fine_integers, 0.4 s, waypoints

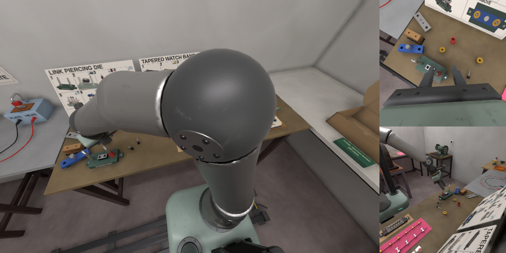R 369 417 137, 40 32 -86, 59 -80 -2, 43. Base. Camera 5 133 585, 60 -14 -79, -23 -97 0
36892,41666,13737,-27182,-8870,-7439,4344,0,0,0

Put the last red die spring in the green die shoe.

45239,44176,12441,-29236,-5217,-6859,4344,-4,14,0
